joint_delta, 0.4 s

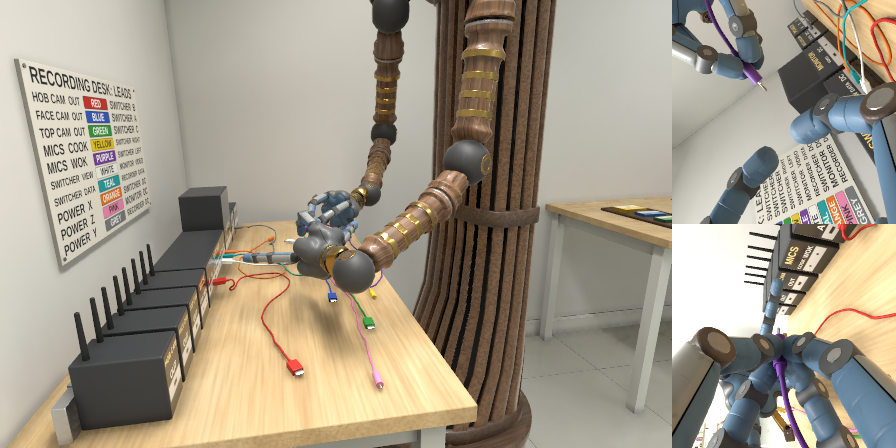R joints -67 -33 10 103 -103 -26 -30, 458 16 157, 84 51 -16, -41 41 -82, 7, tips 0 -14 178, 10 0 181, 0 12 178, -17 -1 179. L joints -11 2 33 69 81 -105 -102, 515 107 150, 8 -100 -3, -14 2 -99, 21, tips 0 21 162, 143 0 160, 0 -20 161, -144 0 160. Torso joints 599. Base. Camera 765 1042 436, -33 -91 -25, -94 35 -3

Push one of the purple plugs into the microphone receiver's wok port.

R514469476505461502366493t500509495i480500488m500486492r515501492 L553495533588382516571503t500501501i502500498m500498502r497500497 B500500500
